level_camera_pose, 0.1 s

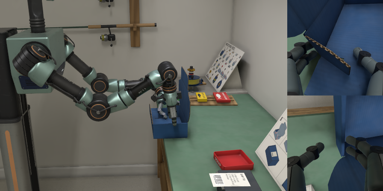R 121 556 1348, 13 97 21, -3 -21 98, 42, tips 0 -30 145, 12 29 148, -12 30 146. L 143 639 1612, 35 50 -79, -94 20 -29, 73, tips 0 45 145, 12 -45 146, -12 -44 147. Base. Camera 664, -1 31 95, 100 2 0
R530639587513597521497479598042t500500500i500500500m500500500 L536660653535550421406520471073t500500500i500500500m500500500 B500500500

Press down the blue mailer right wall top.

Ri500501499 L536661653536551422407522471072t500499500
